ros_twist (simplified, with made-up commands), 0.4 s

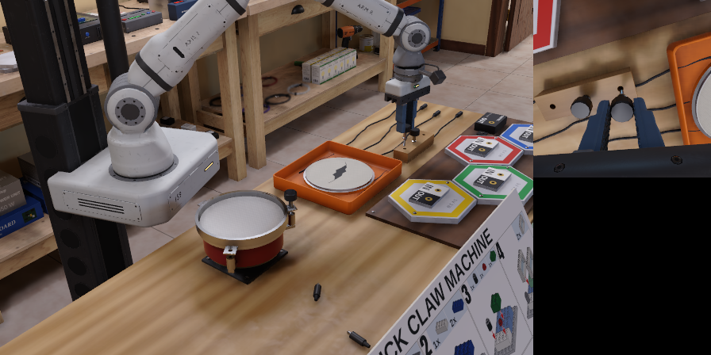R 624 297 91, 0 0 -100, -49 -87 0, 24. Base. Camera 823 -1017 673, -35 80 -48, 93 37 -5

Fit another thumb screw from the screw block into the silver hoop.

twist: {linear: {x: -0.036, y: -0.115, z: 0.189}, angular: {x: 0.01, y: -0.01, z: 0.11}}
gripper: {position: 0.000}
cmd_vel: {linear: {x: 0.000, y: 0.000}, angular: {z: 0.000}}
